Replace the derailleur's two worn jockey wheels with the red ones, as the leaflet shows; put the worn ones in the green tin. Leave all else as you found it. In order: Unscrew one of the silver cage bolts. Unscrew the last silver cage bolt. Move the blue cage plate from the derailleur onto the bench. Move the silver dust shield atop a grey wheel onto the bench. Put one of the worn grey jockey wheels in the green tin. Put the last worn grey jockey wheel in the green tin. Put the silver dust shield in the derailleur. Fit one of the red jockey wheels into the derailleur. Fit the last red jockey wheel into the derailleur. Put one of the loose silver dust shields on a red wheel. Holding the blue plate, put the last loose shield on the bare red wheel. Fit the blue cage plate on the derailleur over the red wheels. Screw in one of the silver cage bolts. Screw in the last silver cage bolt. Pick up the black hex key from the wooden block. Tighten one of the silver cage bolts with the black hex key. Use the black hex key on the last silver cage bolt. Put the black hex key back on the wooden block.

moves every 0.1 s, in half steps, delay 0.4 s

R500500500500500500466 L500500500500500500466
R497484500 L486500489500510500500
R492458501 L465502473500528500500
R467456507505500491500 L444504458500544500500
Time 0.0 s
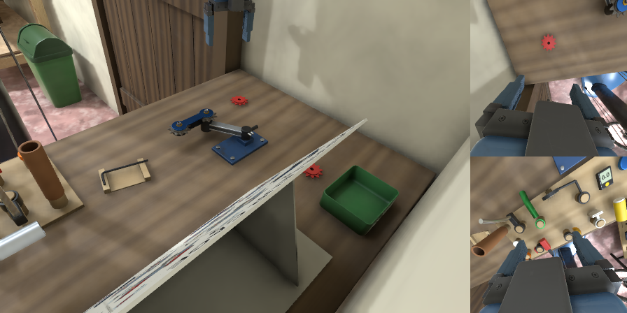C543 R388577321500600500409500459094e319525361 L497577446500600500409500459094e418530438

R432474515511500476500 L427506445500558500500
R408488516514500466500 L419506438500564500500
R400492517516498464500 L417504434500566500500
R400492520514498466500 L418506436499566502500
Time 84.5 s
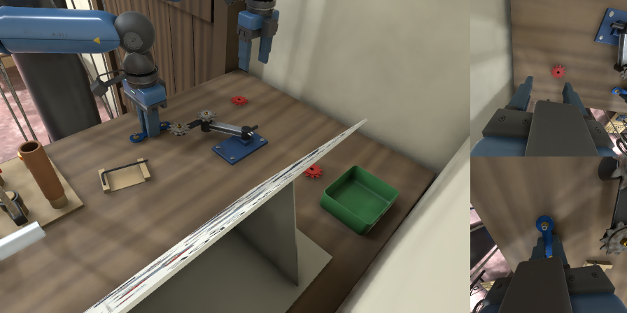C543 R453613392500600500569500428017e375544381 L514588436500600500427500432062e438544455

hold
R500496500 L498500496500500500497
R500474497 L485500478
R497450490503504500500 L470502454
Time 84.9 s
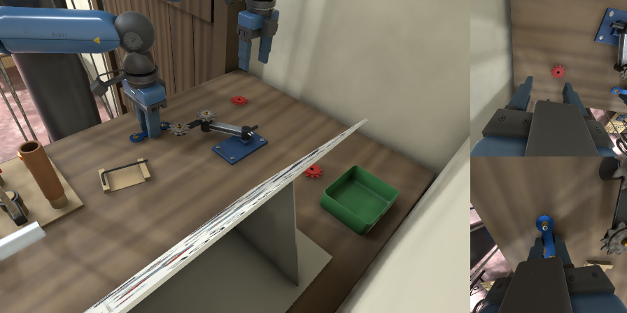C543 R453613392500600500569500428028e375544381 L514588436500600500427500432062e438544455

R494436469511528489500 L453506427
R487432446520554481500 L441506407
R482430430532570479500 L436506401
R481426421538576481500 L434506400498500499500
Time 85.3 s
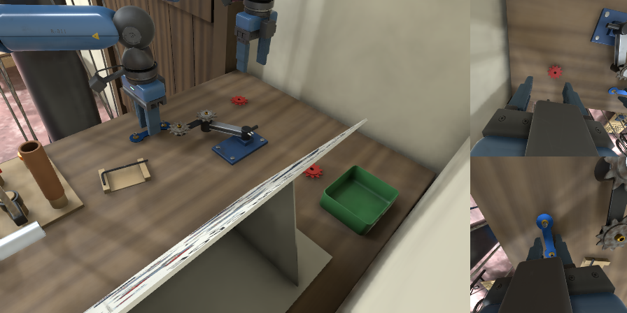C543 R453608391500600501568500427028e374544380 L511588430500600500427500431059e437544456

R480426418541576484500 L437506402
R482424420546576488500 L442506409
R482424420552574493500 L458506431
R482424420555570495500 L473504453499500502500
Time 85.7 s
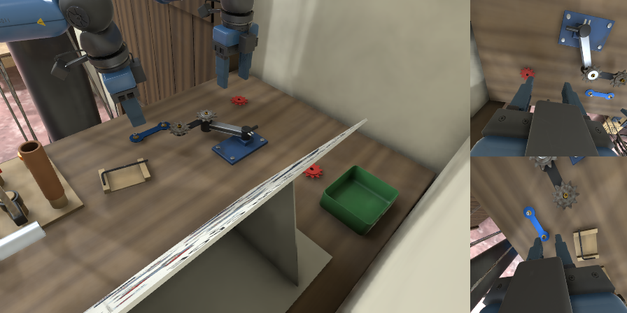C543 R449592377520596518527512405028e360544381 L497589409501600501427501432059e437544460

R484426421557564496500 L486502476
R483430425556556501500
R485446442544540502500
R491466463530526501500
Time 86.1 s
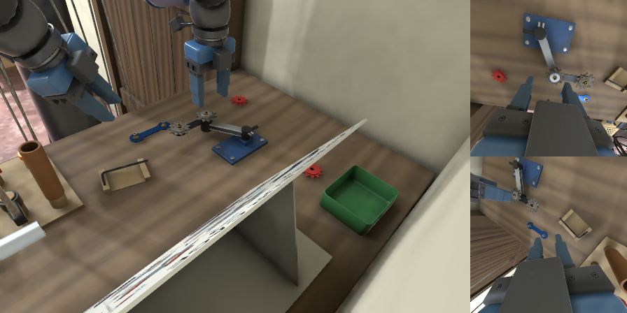C543 R445575359542584536477548415028e358544386 L487591394501600501427501432059e442544458

R496484482516514502500
R499494494
hold
hold
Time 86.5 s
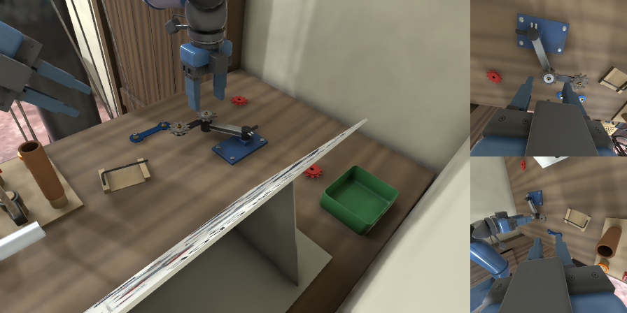C543 R441563347555569546454571447028e364544382 L487591393500600500427500432059e442544458

L497516500500500500469
L497530500
L500530500
L500522500
L499518502
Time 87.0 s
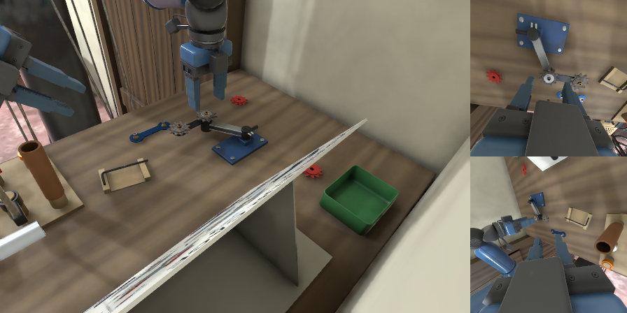C543 R441562346556569546453572449028e365544382 L487591393500600500427500432059e442544458

L499514502
L500508500
hold
L500502500500500500472
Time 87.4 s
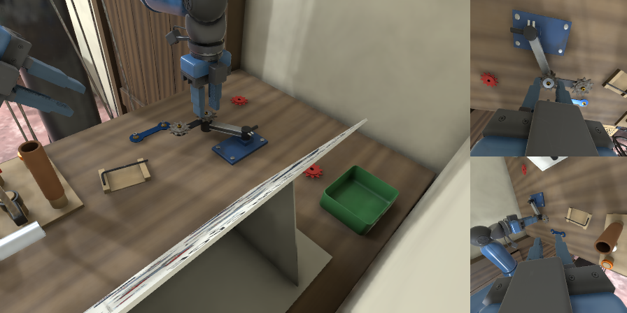C543 R441562346556569546453572449028e365544382 L486597393500600500427500432028e441544459

hold
hold
hold
hold
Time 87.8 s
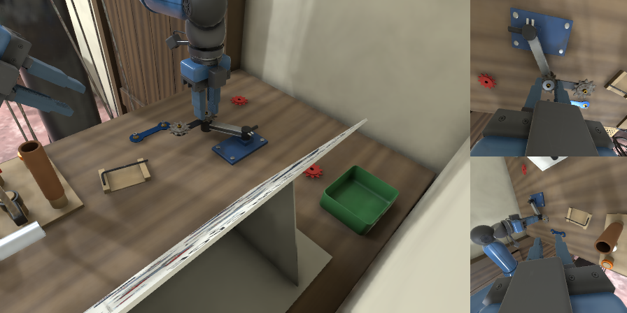C543 R441562346556569546453572449028e365544382 L486599393500600500427500432028e441544459

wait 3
L500490500
L498476503
L488468521
L475472544
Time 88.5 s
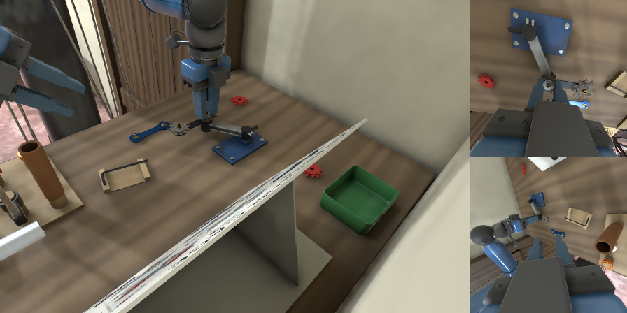C543 R441562346556569546453572449028e365544382 L486599393500600500427500432023e441544459

L461494569
L453520582
L462554564
L479578537
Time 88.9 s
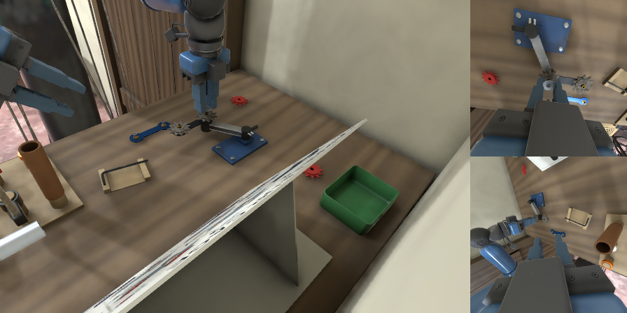C543 R441562346556569546453572449028e365544382 L485594396500600500427500432023e438543463

L490576515
L498558503
L500538500
L500522500
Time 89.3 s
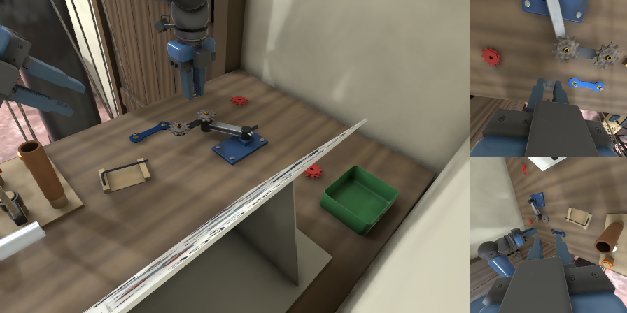C543 R441562346556569546453572449028e365544382 L476601411500600500427500432023e429540475

L499510502
hold
hold
hold
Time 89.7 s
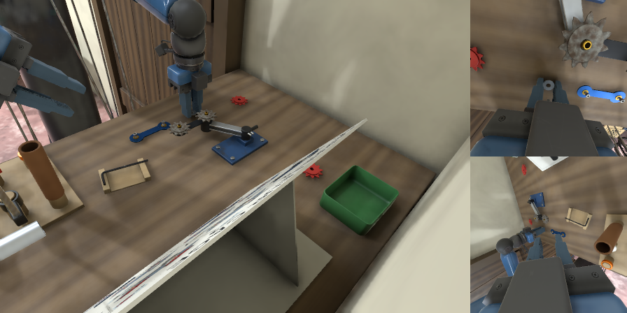C543 R442562346556569546453572449028e365544382 L476613412500600500427500432023e429540475

L500500500500500500511
hold
hold
hold
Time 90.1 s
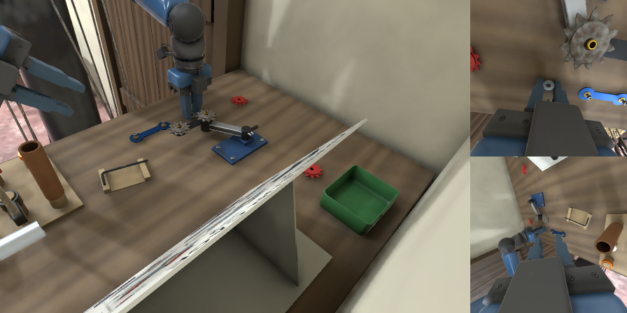C543 R441562346556569546453572449028e365544382 L475614412500600500427500432023e429540475

L500496500500500500526
L501472498
L504444495
L510416485
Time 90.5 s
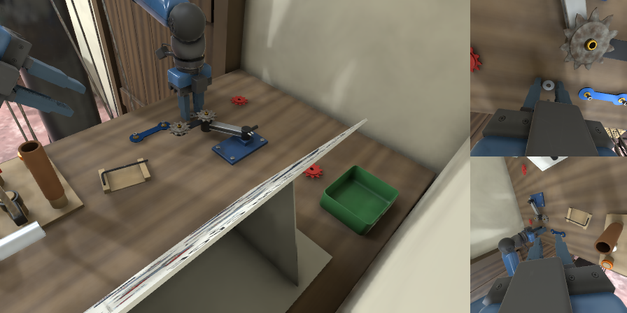C543 R441562346556569546453572449028e365544382 L476614412500600500427500432034e429540475

L516404470
L533426442
L546458419
L544480425
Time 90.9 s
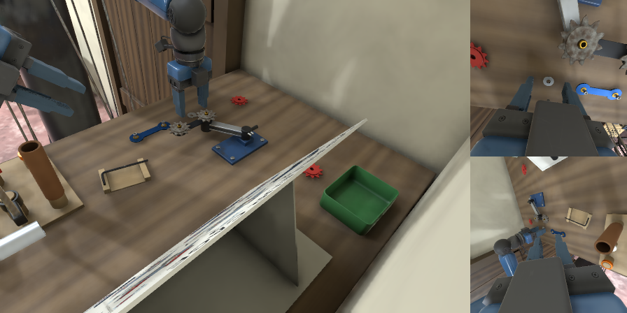C543 R441562346556569546453572449028e365544382 L476605411500600500427500432060e429540475

L531492448
L514496476
hold
hold
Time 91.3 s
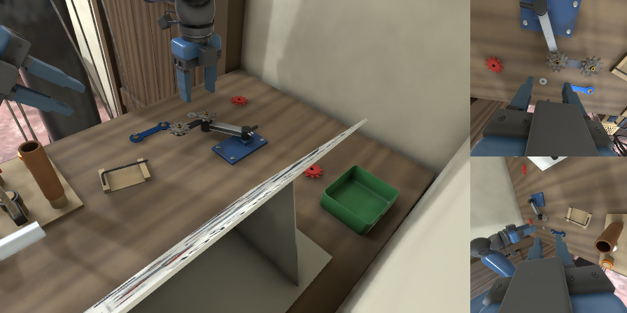C543 R441562346556569546453572449028e365544382 L484591398501600500427500432060e440544461

hold
hold
hold
hold
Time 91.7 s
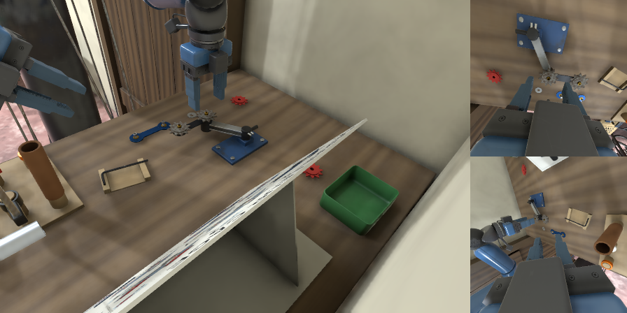C543 R441562346556569546453572449028e365544382 L486590393500600500427500432060e442544458

L500500500
L500508500
L500524500
L500532500
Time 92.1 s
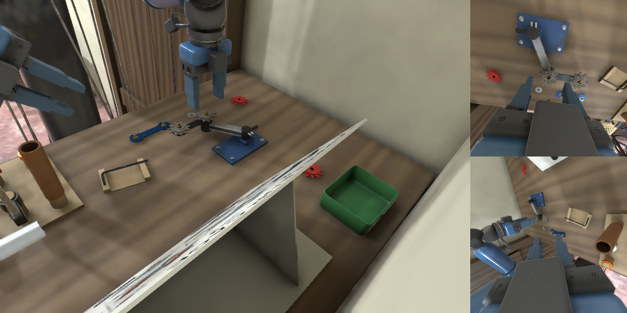C543 R441562346556569546453572449028e365544382 L486590393500600500427500432060e442544458

L500534500
L500530500
L500524500
L500514500
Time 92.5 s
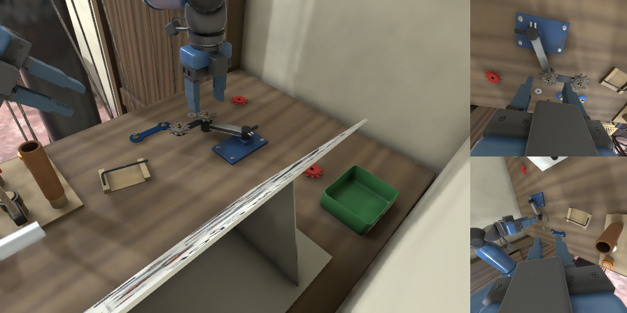C543 R441562346556569546453572449028e365544382 L486594393500600500427500432060e441544458

L499506502
hold
hold
L500500500500500500460
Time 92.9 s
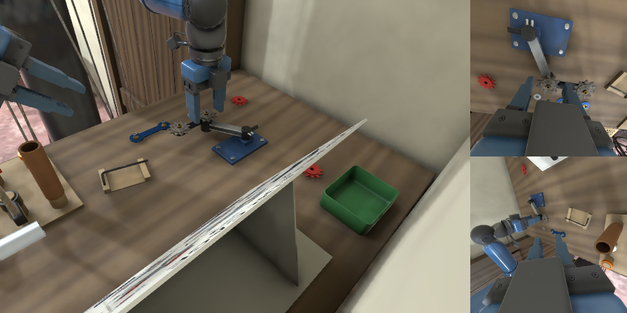C543 R441562346556569546453572449028e365544382 L487600393500600500427500432060e441544459

L500500500500500500460
L500498500500500500460
hold
L500500500500500500460
L500500500500500500490
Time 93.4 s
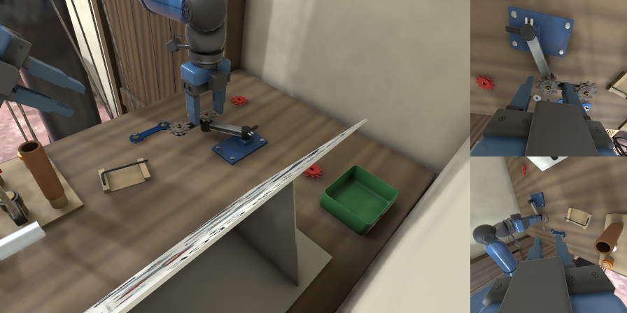C543 R441562346556569546453572449028e365544382 L486601393500600500427500432060e441544459

L500500500500500500490
L500500500500500500490
hold
hold
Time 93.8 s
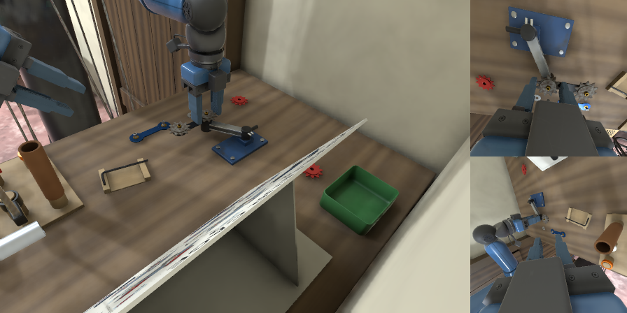C543 R441562346556569546453572449028e365544382 L486601393500600500427500432047e441544459

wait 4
L500488500
L500478500
L500476500
L501472498
L506464492
L513458487
L515464484
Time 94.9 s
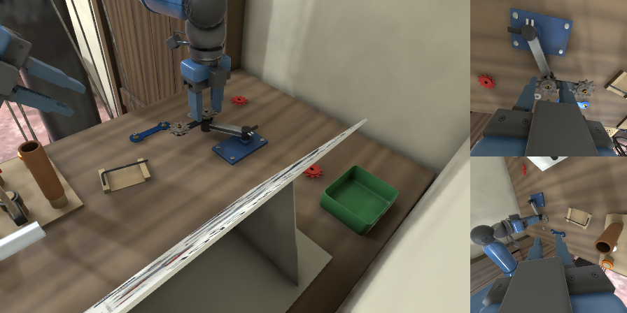C543 R441562346556569546453572449028e365544382 L486598393500600500427500432047e441544459

L515476484
L510488490
hold
hold
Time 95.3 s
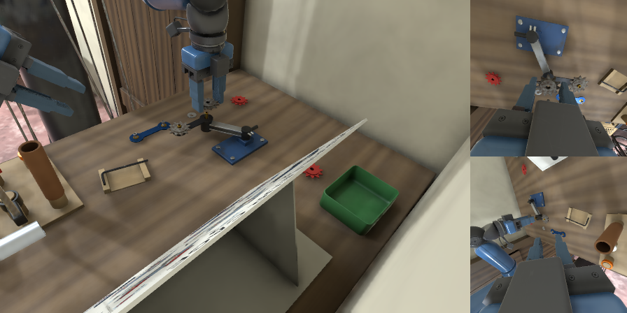C543 R441562346556569546453572449028e365544382 L488590391500600500427500432047e444544455

hold
hold
hold
L493492489490500513500
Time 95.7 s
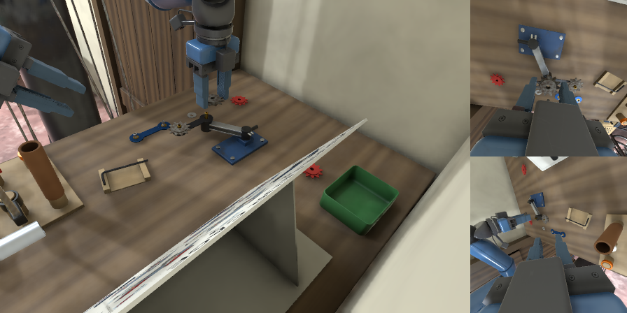C543 R441562346556569546453572449028e365544382 L490587389500600500427500432047e445544453

L485480478477500525500
L476468466466500537500
L469460458457500545500
L468454454453500550500
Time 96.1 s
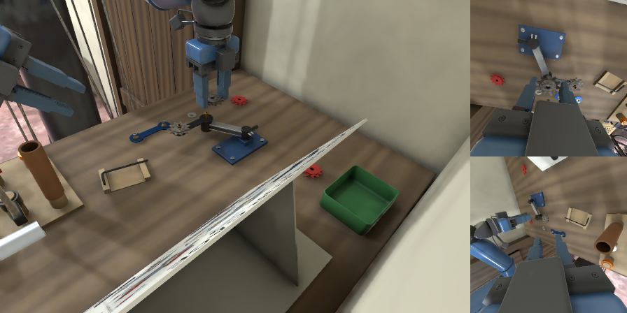C543 R441562346556569546453572449028e365544382 L490587389499600499427499432047e445544453

R503498502501500498500 L469450452452500551500
R518494509511500489500 L469446452449500552500
R538488517525500479500 L470444454449500552500
R559482526537500466500 L471444456451500553500
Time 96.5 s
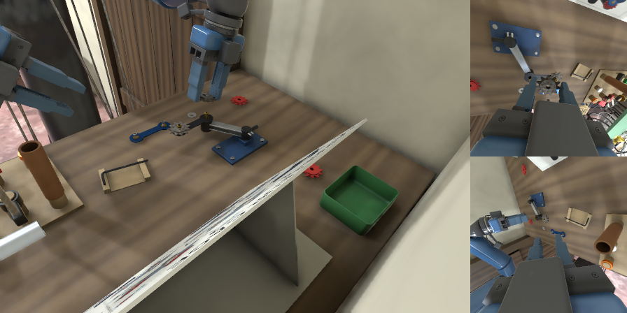C543 R441562346556569546453572449028e365544382 L484580381470591472434459438047e447544452

R574476533546498458500 L472442458451500553500
R576472532550498456500 L477442461452500551500
R570472527549498457500 L480448467457500545500
R551480520537500466500 L486460476467500535500
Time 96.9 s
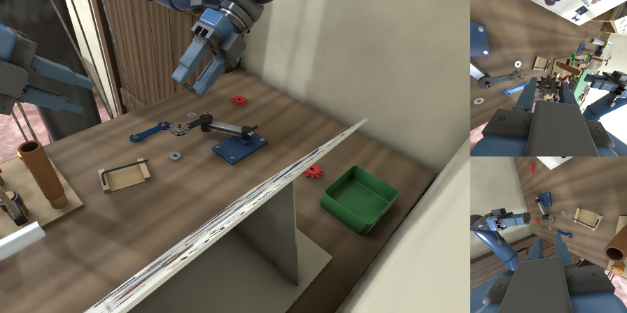C543 R447560349563555554462583459028e365544381 L477568370440557444459418461047e449544450

R531486512523500477500 L491474485479500524500
R515492507511500489500 L495486493489498511500
hold
L497500500500500500500
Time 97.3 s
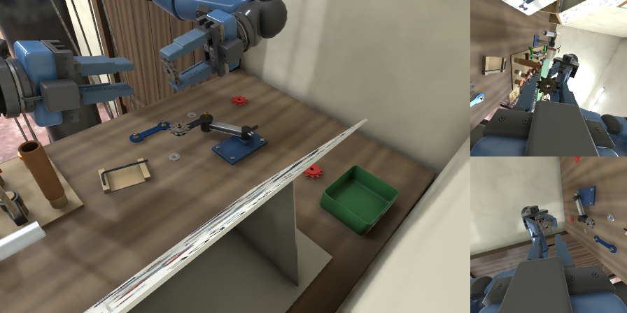C543 R463555355573511568492599492028e369544376 L472556363427511433492401493047e451544449

hold
L500500500
hold
hold
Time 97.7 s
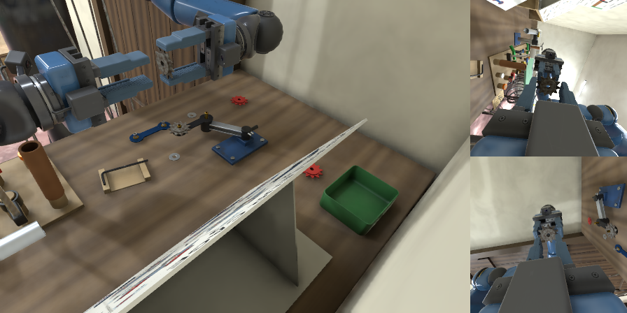C543 R466554356573500568500600500028e370544375 L471554361427500432500400500047e451544449

hold
R485504493496500505503 L516500515
R470510489490500510500 L535502527501500498500
R464522500473502525500 L557512515508496486500
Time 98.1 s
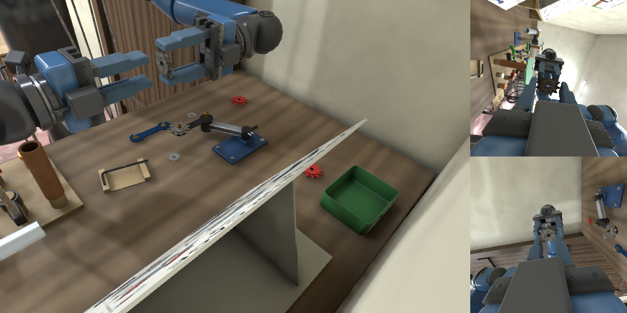C543 R466554356573500568500600500028e370544375 L471554361427500432500400500047e451544449

R460534512459504539500 L575526493517492472500
R454542517450506547500 L593538476524490460500
R450544519448504550500 L604546468530488452500
R448542517448502550500 L611548466532486449500
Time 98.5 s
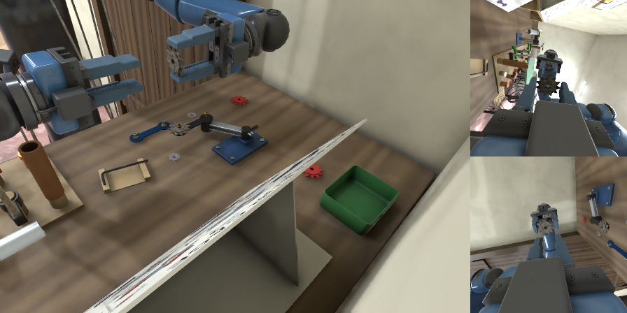C543 R461556355573514567490599490029e367544378 L479555364428505431496400497047e454544447

R446542513448504550500 L614548465534486448500
R444540512448504550500 L614546465535488449500
R443538511448502550500 L616546467535490449500
R443534508450502550500 L614544468537492450500
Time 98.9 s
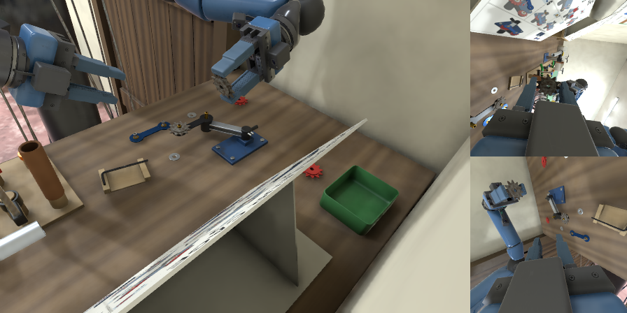C543 R450566360560563549455577455031e359544386 L501565358442541430465409476047e467541440

R448528507456502546500 L616542469537492450500
R461520505466502537500 L616542469538492449500
R475512503477500523500 L615540471538492451500
R487506500489500511500 L609536474536494454500
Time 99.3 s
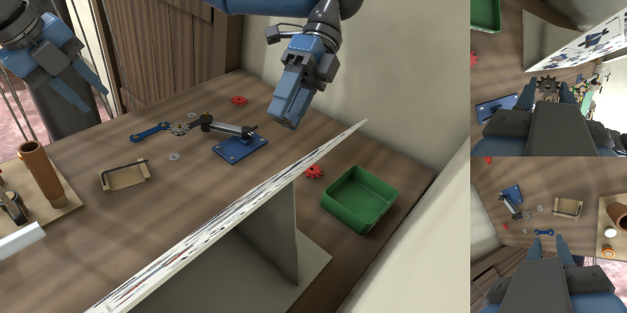C543 R438574362530594516432532435031e352543387 L527575351469576443438438452047e479534429

L603532477535496456500
L577522480529496467500
L551512487520496478500
L525506494510498487500
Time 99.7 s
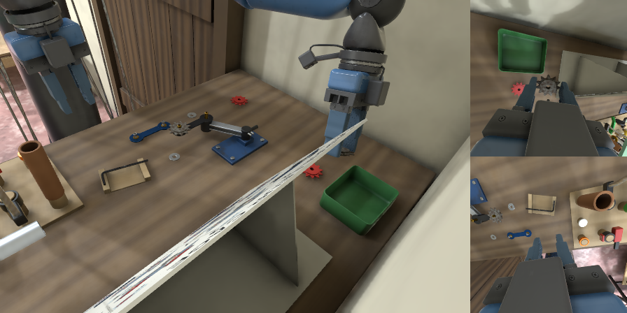C543 R431577363511599497427506432031e351543383 L552584344502594466425478437047e490523415

hold
L498500499
hold
hold
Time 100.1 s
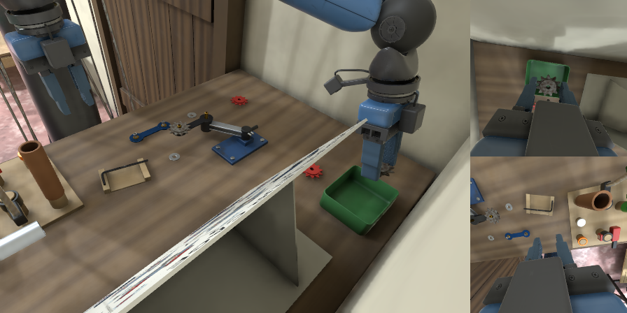C543 R431577363510599497427506432031e351543383 L565587341520596481425503434047e497511405

hold
L493502505502498504500
L490502510503496505500
L494500508502496504500
hold
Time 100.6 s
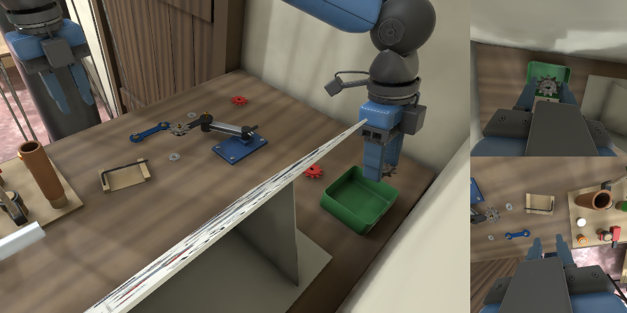C543 R431577363510599497427506432031e351543383 L565587341520596481425503434047e497511405

hold
hold
L500500500
R500508500e500508500 L500508500e500508500
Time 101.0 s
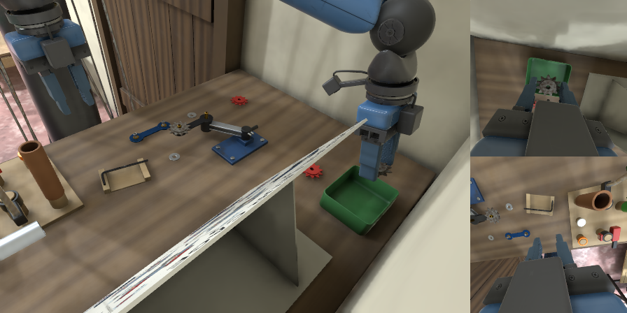C543 R431577363510599497427506432031e351543383 L564588342518597483426502432047e497511405

R500522500e500524500 L499522502e500524500
R499538502e500536500 L499538502e501534498
R499548502e497540500 L500550500e502534497
R500546500e497540500 L501546498e502536497
R500542500e500540500 L498540499e501538498
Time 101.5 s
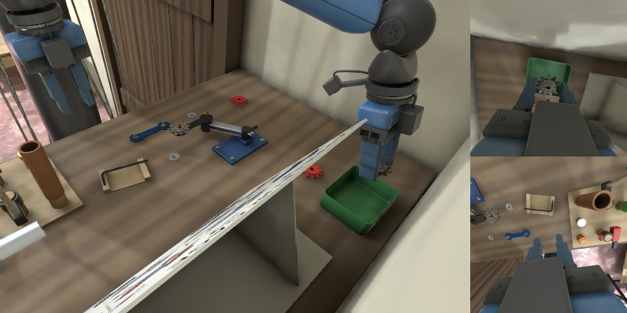C543 R431579363510599497427506432031e351545383 L564589342518597483426502432047e497514405

R500540500e500538500 L497538500e498538499
R500534500e500538500 L499536502e500538500
R500534500e500538500 L500536500e500538500
R500534500e500540500 L500534500e500540500
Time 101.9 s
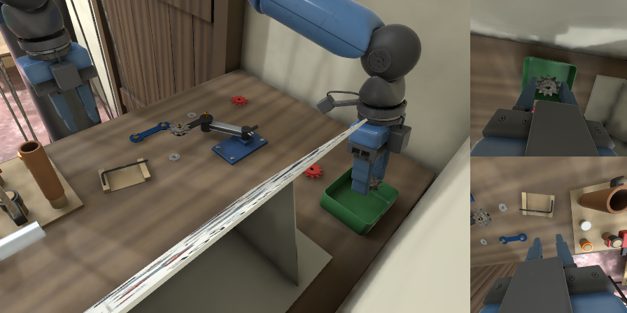C543 R431589363510599497427506432031e351554383 L564600342518597483426502432047e497522405

R500526500e504540498 L500524500e496544502
Re504522498 Le496526502
hold
hold
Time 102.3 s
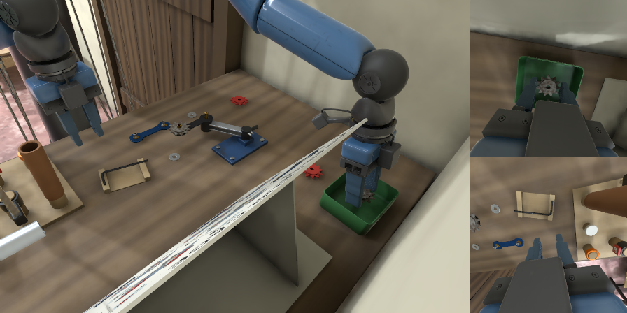C543 R431597363510599497427506432031e351562383 L563608342518597483426502432047e497530405

hold
hold
L500500500500500500510
L500500500500500500509
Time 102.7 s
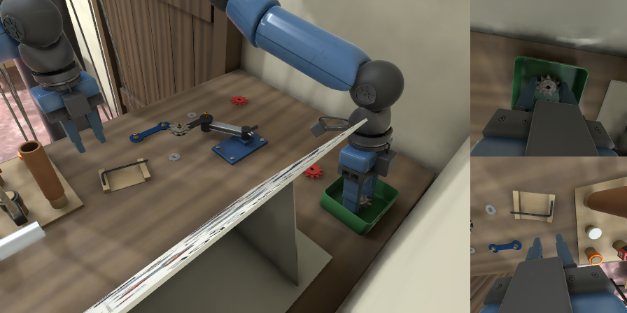C543 R432599363510599497427506432031e351565383 L564610342517597483426502432047e496534405

hold
hold
hold
L500500500
